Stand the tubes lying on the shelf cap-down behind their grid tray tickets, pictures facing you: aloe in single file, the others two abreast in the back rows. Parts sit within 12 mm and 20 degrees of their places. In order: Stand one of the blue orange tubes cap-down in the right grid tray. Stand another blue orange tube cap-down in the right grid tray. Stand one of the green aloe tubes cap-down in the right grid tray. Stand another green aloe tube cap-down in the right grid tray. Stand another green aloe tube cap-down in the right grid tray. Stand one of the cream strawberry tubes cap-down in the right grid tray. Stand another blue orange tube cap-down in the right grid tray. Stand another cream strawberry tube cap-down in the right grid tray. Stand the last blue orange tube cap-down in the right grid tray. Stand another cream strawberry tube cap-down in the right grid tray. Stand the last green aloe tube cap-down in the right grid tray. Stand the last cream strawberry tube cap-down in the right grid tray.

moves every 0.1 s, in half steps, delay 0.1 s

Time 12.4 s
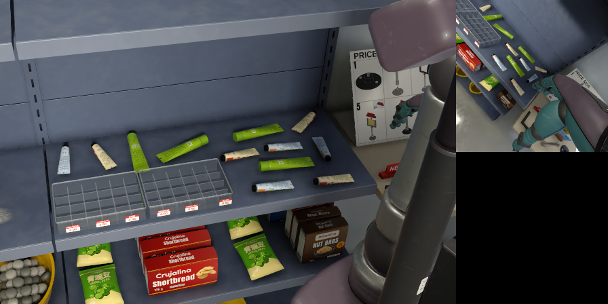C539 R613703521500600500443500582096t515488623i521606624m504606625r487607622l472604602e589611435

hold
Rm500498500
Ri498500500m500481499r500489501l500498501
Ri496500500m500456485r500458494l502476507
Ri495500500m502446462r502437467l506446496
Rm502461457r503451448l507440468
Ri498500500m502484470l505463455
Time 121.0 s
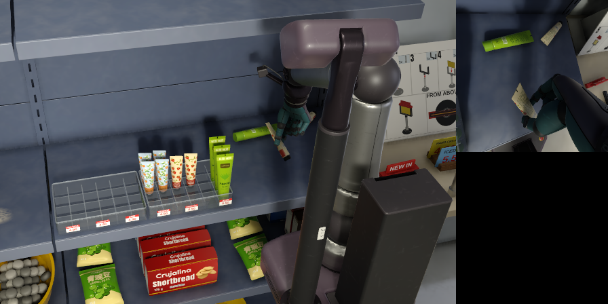C539 R543751576473588462535546581011t515528624i515562625m506545562r489542556l478542551e576652498

R383490503511402533500
R376492503510402534500
R370496500506402539500e508520594
R363500497502402544500
R359504495496404550500
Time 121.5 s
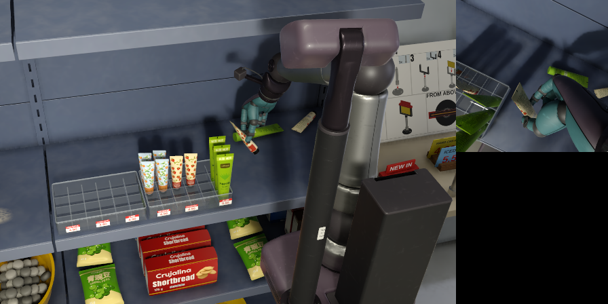C539 R519749577484587453464539585011t515528624i515562625m506545562r489542556l478542551e575653508

R354506491490404551500
R351508486480406555500
R351510478473408555500
R362514469464412551500
R381514462461420546500
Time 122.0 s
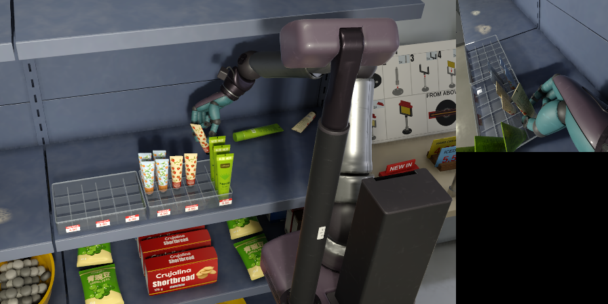C539 R486750574494577436407518531011t515528624i515562625m506545562r489542556l478542551e572674548

R418514460465436534500
R452510462475456523500
R481506474485476514500
hold
R501500494
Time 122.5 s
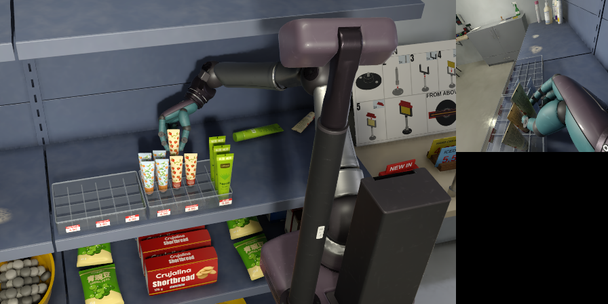C539 R472752566506563422400501492011t515528624i515562625m506545562r489542556l478542551e563692562

hold
hold
R504506502498500497500
R508514505495500496500
R509524506
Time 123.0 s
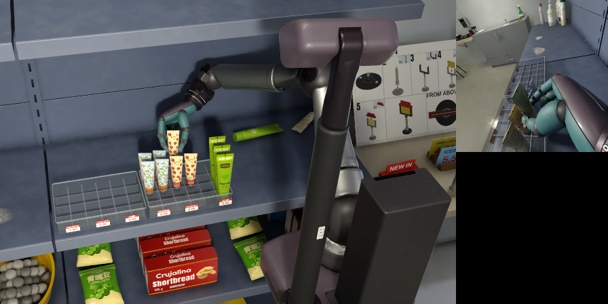C539 R472753566507562422400500492011t515528624i515562625m506545562r489542556l478542551e563692562

R506530506496500498500
R505534504
R502536503
R503542501
R503544501
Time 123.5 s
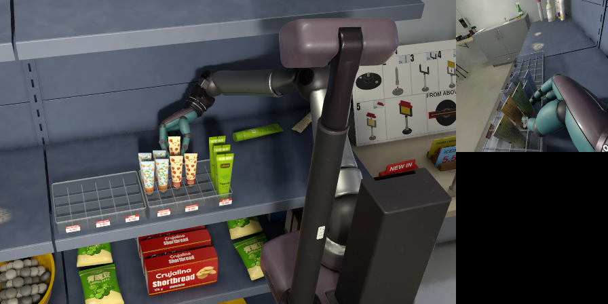C539 R473760568508560420400502492011t515528624i515562625m506545562r489542556l478542551e562696564

R502540499
R502532499
hold
hold
hold
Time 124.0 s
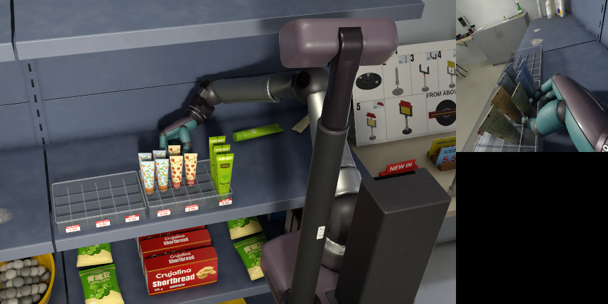C539 R473767568508560420400502492011t515528624i515562625m506545562r489542556l478542551e561700566

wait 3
R504498500
hold
hold
R504498500t501506499i501495499
Rt500501500i500499500
R503498501t500498500i500502500
R504496502t500496500i500504500
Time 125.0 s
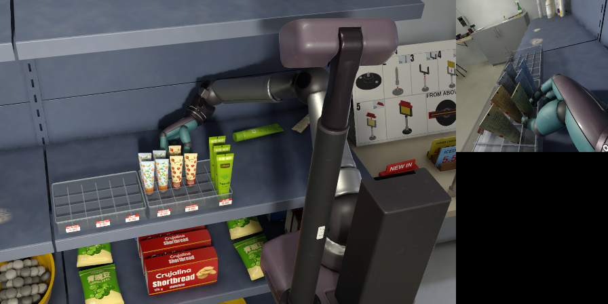C539 R473767568508560420400502492012t515527624i515563626m506545562r489542556l478542551e561700566

R502492506t500490500i500511500m500500502r500499502l500499501
R501486513t501483500i500519500m500498506r501497503l501497503
R499478524t500488500i500515500m500498508r500499506l501498505
R502472537502502499500i500507500m500499508r500499504
R521472551507514500500t500499500m500500506l500500502
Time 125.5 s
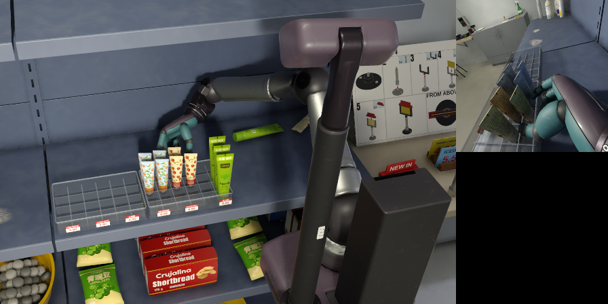C539 R473765570508560420400502492036t515511625i515582626m506543568r490540559l479539554e561701566

R546478561514532503500r500500502l500500502
R579488568523550507500r500500502
R604500571530564507500r500500502
R618508574539576501500r500500502l501500502
R624512575543584494500r500500502
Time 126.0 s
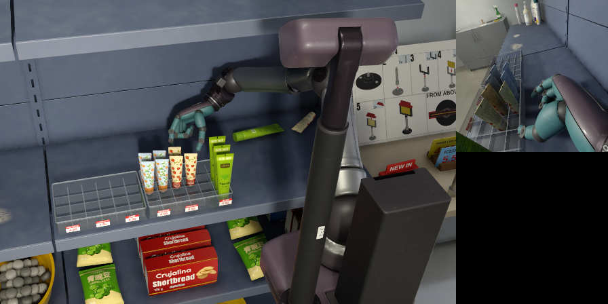C539 R484762584485570430402498520038t515510625i515583626m506543574r490540564l478539557e579688560

R620512578545588485500r500500502
R617512580542588480500l500500501
R615510584534580476500
R611508586526570474500
R611506588519556474500
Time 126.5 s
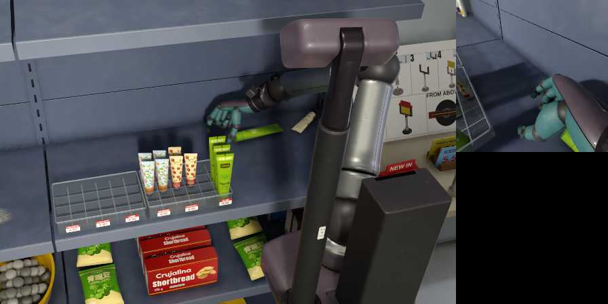C539 R505765600463586466426495567038t515510625i515583626m506543574r490540566l479539559e592673545

R610504587511544476500
R606504584506532480500
R596504576504524483500
R574510557501516487500
R549514535501510490500
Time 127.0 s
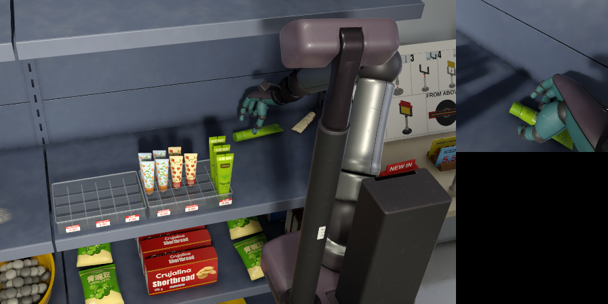C539 R529767620470594485451499587038t515510625i515583626m506543574r490540566l479539560e589668540

R524512516
R509508506501502497500
hold
hold
R501498497
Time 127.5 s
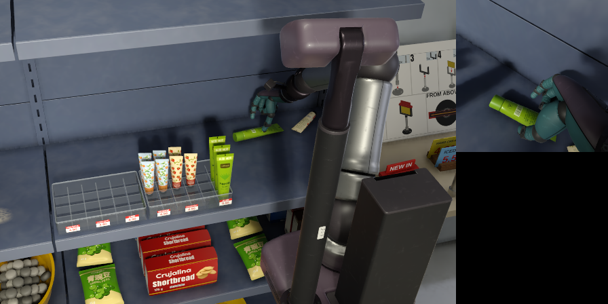C539 R533769624473595486454500589038t515510625i515583626m506543574r490540566l479539560e588669541

hold
R501506497t500505500i500496500
R502522499500502500500
R502536499i500496500
R502542499t500504500i500495500
R501538497i500494500
R501528497t500504500i500493500
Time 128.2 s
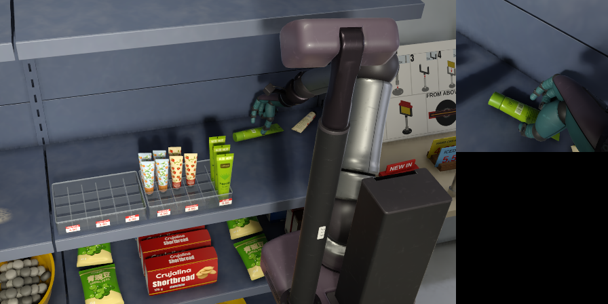C539 R533775624473595486455500589029t515516625i515576626m506543574r490540566l479539560e590672544

R501518497t500504500i500493500
Rt500504500i500493500
Rt500504500i500493500
Rt500505500i500493500
Rt500503500i500496499
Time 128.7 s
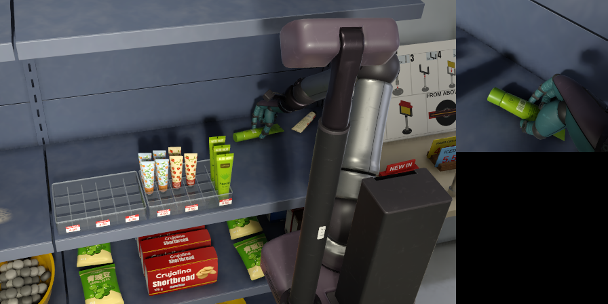C539 R534778624473595486455500589020t515521625i515567626m506543574r490540566l479539560e591673545

Rt500507498i501492497m500500499r500500499l500500499
Rt500512497i501488496m500500497r500500497l501500497
hold
R499492498t501513498i502489497m500500497r500500497l501501497
R499484498m500500497r500500497
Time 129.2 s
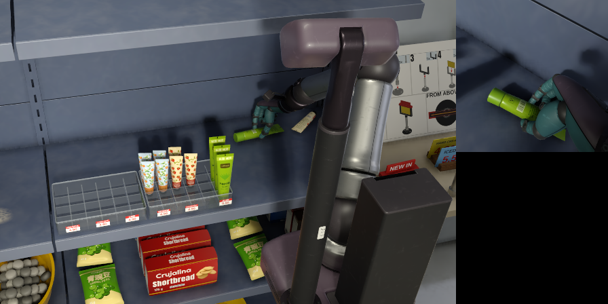C539 R534778624473595486455500589017t515522624i515565625m506543571r490540563l479539557e591673545

R496474498497504499500i502488497m500500497l500500498
R491466494491508496500m500500497r500500497l500500498
R477462486484516494500
R460462478477524491500m500500497r500501497l500501498
R447464472475534487500
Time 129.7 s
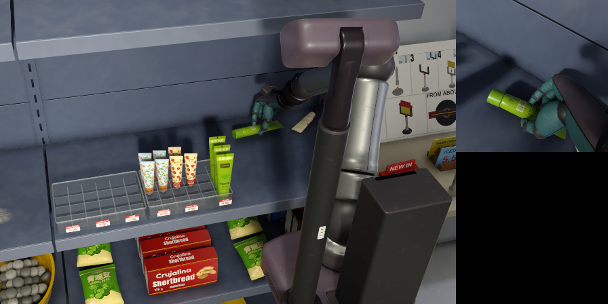C539 R532773623473595483459504591016t515523624i516565625m507544567r490540559l479540554e585670542

R441470471474542486500i501489497m500500497r500501498l500501498
R442476473478548483500
R446484475482552483500
R450490477487556483500m500501499r500501499l500501499
R452496481494558483500
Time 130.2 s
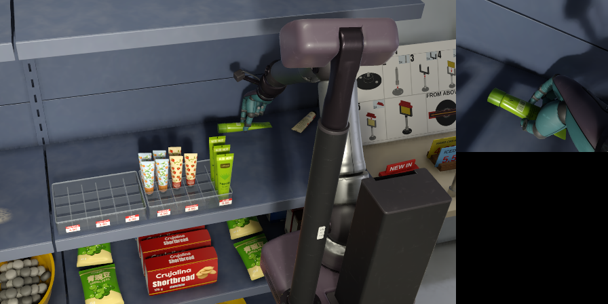C539 R521768617476594474487523596016t515523624i515565625m507544564r490541557l478541551e562665534

R448500481503560486500
R442508480510562489500r499502499
R434512478517560494500
R427518475524558497500
R423522473531554500500
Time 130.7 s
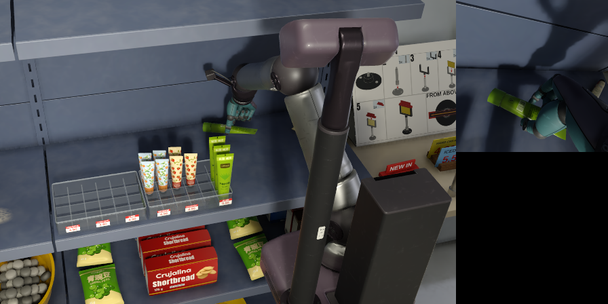C539 R510769614476596485530522593017t515523624i515565625m507545563r490543556l478542551e539667523

R422528471534550502500
R435528475533542503500
R453526482528530503500
R474522488518520503500
R490520495510510501500
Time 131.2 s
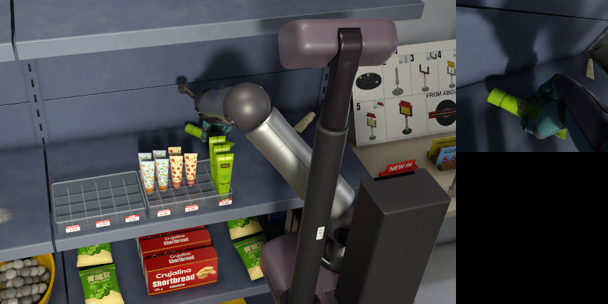C539 R495775610476596516560502580017t515523624i515565625m507545563r490543555l478542551e513681504

R498516497
hold
hold
hold
hold
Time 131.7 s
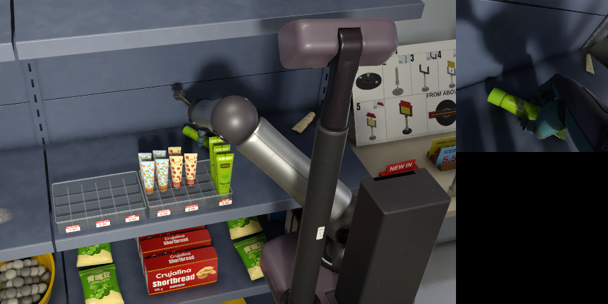C539 R494778610476595519562500578017t515523624i515565625m507545563r490543555l478542551e510683504

R502498499t501506499i501494499
R502496499t499500500i500499500
R502490499t500498500i500502500
R502482499t500496500i500504500
R502466499t500491500i500512500m500500502r500499502l500499501
R503452498499496498500t500486500i500517500m500499506r501496504l501497503
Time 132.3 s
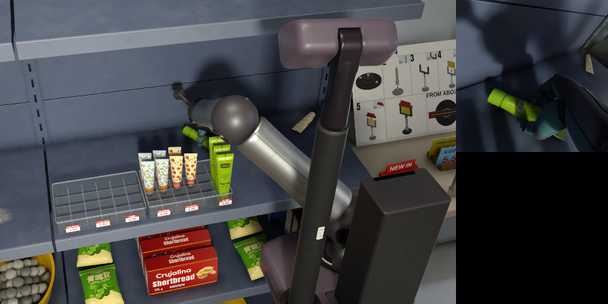C539 R494776610476595519562500578022t515519625i515569626m507545563r490543556l478542551e511682503

R507436489490484495500t500492500i500512500r500499505l501497505
R513426480481470488500t500498500m500500506r500499503l501499506
R520418468472452482500m500500506r500501504
R526416462472436478500r500500504l500500503
R527420457475420476500
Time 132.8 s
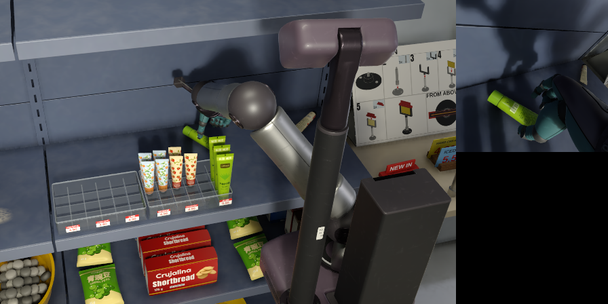C539 R495765607480598508551504586038t515510625i515583626m507544571r490541561l479539557e521673504

R529428456482410476500r500500502l500500501
R529440460489406476500l501500501
R525450465496404479500r500499501
R521462470502406480500r500499501
R517472475505408482500
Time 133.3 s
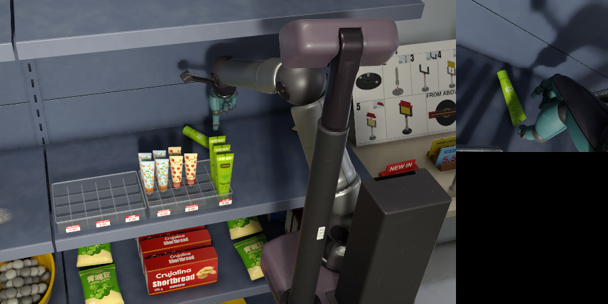C539 R501751598499599489495511599038t515511625i515583626m507544574r490541565l479539559e544659506

R515480479508412486500
R513484483510416489500
R510488486511420491500
R510494489514424491500
R507496493515426493500
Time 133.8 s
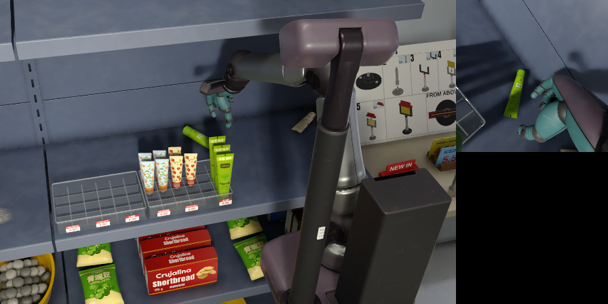C539 R504747594514599498439510578038t515511625i515583626m507544574r490540566l479539559e558655507

R506500494514428496500
R505502497514428496500
R503506498515430498500
R501510502516428499500e519504530
R500512504517428501500
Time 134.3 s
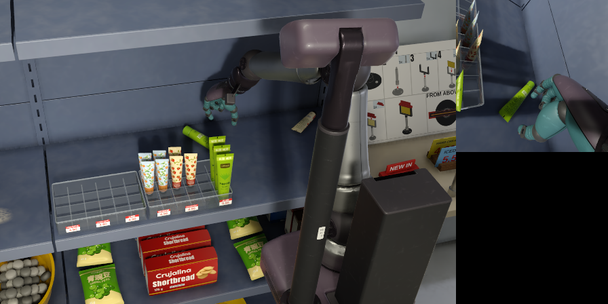C539 R505748594514597517407507535038t515511625i515583626m507544574r490540566l479539559e566655512

R496516509520424502500
R496520512521422503500
R492528517523420507500
R489534524525416510500
R481546533529414515500
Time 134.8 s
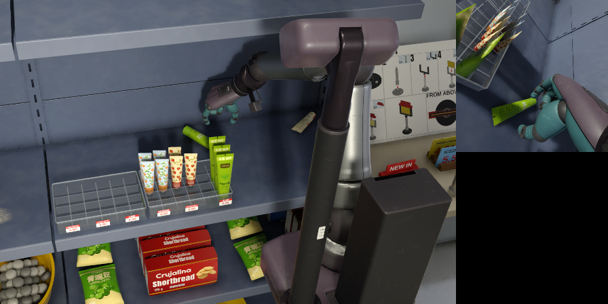C539 R503751597501594533401505488038t515511625i515583626m507544574r490540566l479539559e569657520

R477556543532412520500
R473568550533416526500
R472574553531422530500
R477568543524440527500
R488554529517458520500
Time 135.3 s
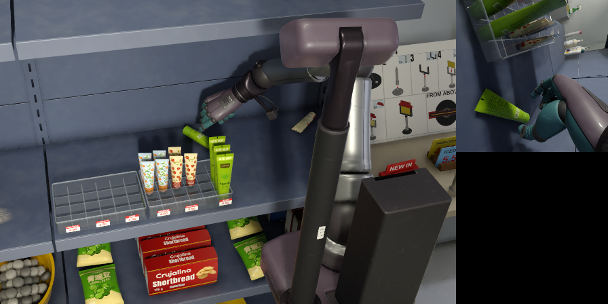C539 R496764607461582542428501431038t515511625i515583626m507544574r490540566l479539559e577674548

R494530513510478512500
hold
R500504500501496502500
R502500499
hold
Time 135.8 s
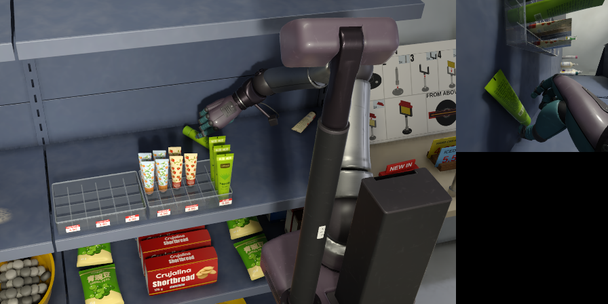C539 R494769610450576540438500422038t515511625i515583626m507544574r490540566l479539559e579679553

hold
R502514496t500504500i500497500
R501530494e495514510
R501542494t500504500i500496500e494520516
R500542496t500504500i500495500
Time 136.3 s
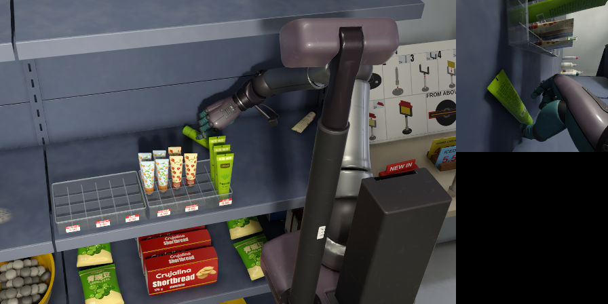C539 R494772610450577540438500422033t515514625i515580626m507544574r490540566l479539559e578681555

R501532497i500494500
R501522497t500504500i500494500
R502512499t500504500i500493500
R502504499t500504500i500492500
Rt500505500i500492500
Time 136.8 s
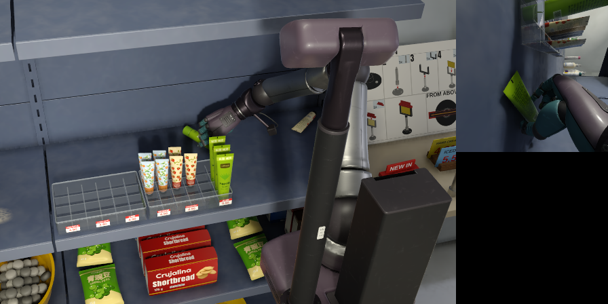C539 R494778609450577540438500421024t515519625i515572626m507544574r490540566l479539559e578683557

Rt500505499i500492499
Rt500502499i500496499
Rt500506499i501492498r500500499l500500499
Rt501511498i502489497m500500497r500500497l500500497
R502496499t501513498i502488497
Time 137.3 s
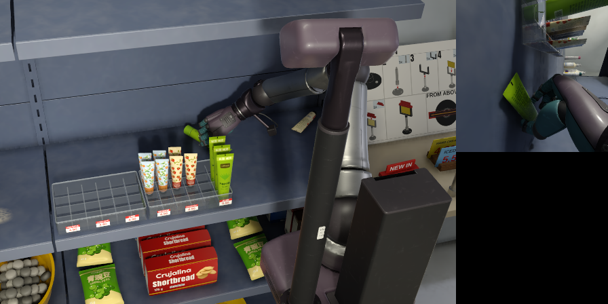C539 R494778609450577540438500421019t515521624i515566626m507544574r490540565l479539559e578683557

R502488499m500500497r500500497l501500497
R501480497t501513498i502488497m500500497r500500497
R502464496496500498500m500500497l501501498
R504454491489502490500m500500497r500500497l500500498
R506452480475508480500
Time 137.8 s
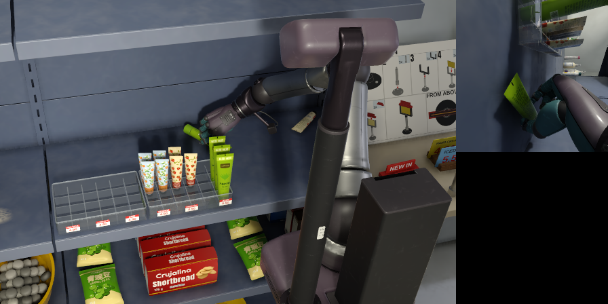C539 R494776609450577539438500422016t515523625i516565626m507544569r490540561l479539555e578682556

R506456465462514467500m500500497r500501497l500500498
R509462451448520459500
R510460441439526453500m500500497l500501498
R513456430429530452500
R513446420424532451500m500501498r499501499l500501499
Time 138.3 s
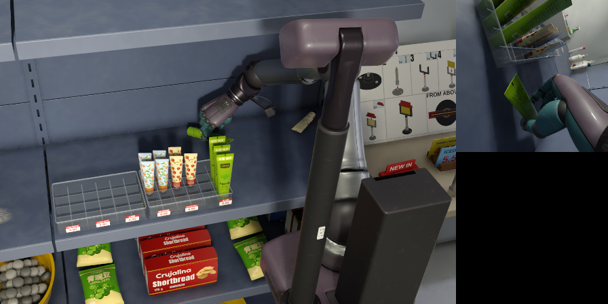C539 R496768602471594520430494429016t515523625i516565626m507544565r490541557l479540552e569676550

R514434418420534452500
R512424421417534451500e462502496
R506424432415534448500r500502499l500501500
R502432447416532447500
R495452458419532447500
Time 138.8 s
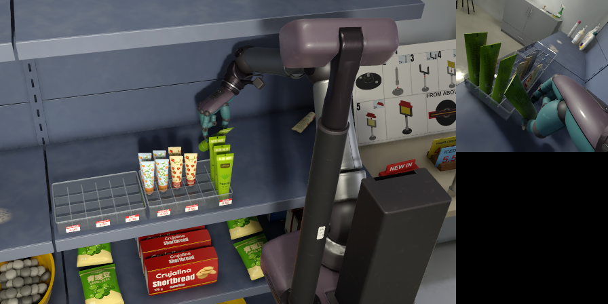C539 R499755584503595468412487454017t515523625i516565626m507545563r490542556l478541551e561675547

R492470465427532452500
R493486467443528463500
R497494469461522475500
R500498478478514488500
hold
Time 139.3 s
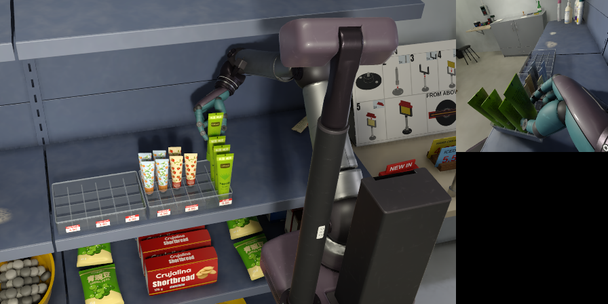C539 R498748575517566426403499477017t515523625i516565626m507545563r490543556l478542551e557681552

R502500496
hold
hold
hold
R499512498499500498500
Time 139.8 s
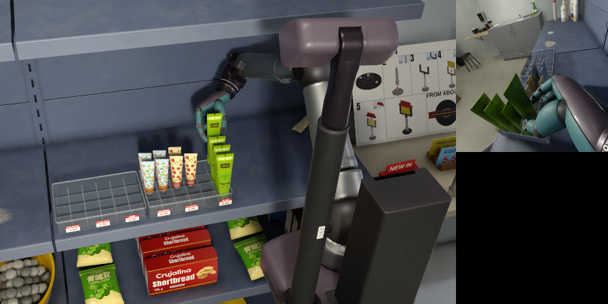C539 R498748573516562423402500480017t515523625i516565626m507545563r490543556l478542551e557681552

R497524499
R499538503498500497500
R504542507
R506544506
R505546504
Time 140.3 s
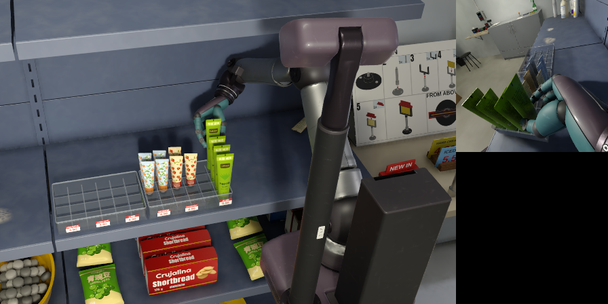C539 R498754574517561422402502480017t515523625i516565626m507545563r490543556l478542551e556684554

R503540501
R502532499
hold
hold
hold
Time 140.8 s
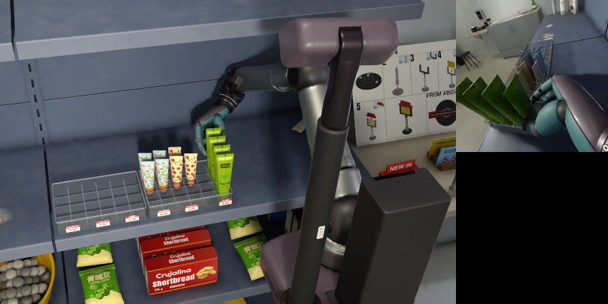C539 R498761574517561422402502480017t515523625i516565626m507545563r490543556l478542551e555688557

Rt502512497i501488497
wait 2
R503502498t501506499i501494498
Rt500500501i501500500
R503500501t500498500i500502500
R502496503t500496500i500504500
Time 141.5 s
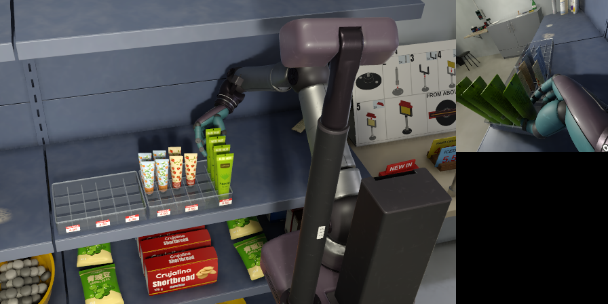C539 R498761574517561422402502480018t516522625i516566626m507545563r490543556l478542551e555688557

R502492506t500491499i500512499m500499503r500499502l500499501
R500486512t500490500i500513500m500499506r500500504l500500503
R496476524t500496500i500509500r500499504l500499504
R499468539501504502500i500503500m499500506r500497504
R522470550510520512500m499500506r500497504l501498504
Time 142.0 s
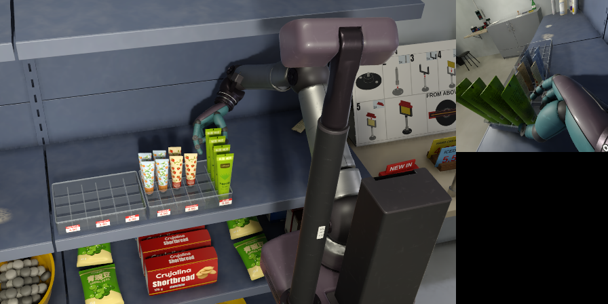C539 R498759577517561422402502480034t516513625i515580626m507544568r490542560l478541555e555689558

R554476558521540525500r500499505e565456483
R593488564539562535500t499501500l501499503
R620500566554576537500r500500502
R633510567570586529500r500500501l500500501
R633516567580588518500l500500501
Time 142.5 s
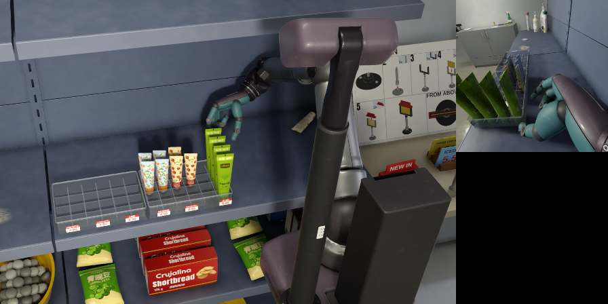C539 R508756589485574434401487507032t515514625i515580625m506544574r490540565l479539559e569679553

R628520570585586503500
R621524575584580487500e542436402
R617526580578572474500e521454421
R612526583571562462500
R610524587560550452500
